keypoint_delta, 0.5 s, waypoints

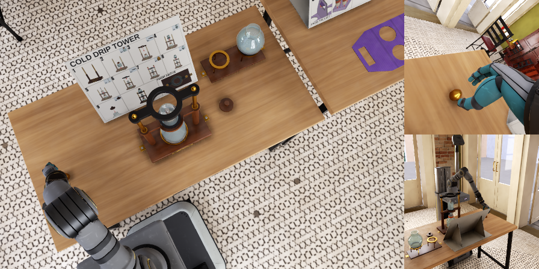R -521 1142 126, 0 100 0, -73 0 69, 44, tips 13 11 105, 18 67 105, 4 68 105. Base. Camera 1210, 0 97 24, 100 0 0

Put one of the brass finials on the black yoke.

R498553501502501497496501503t500500500i500500500 B500500500
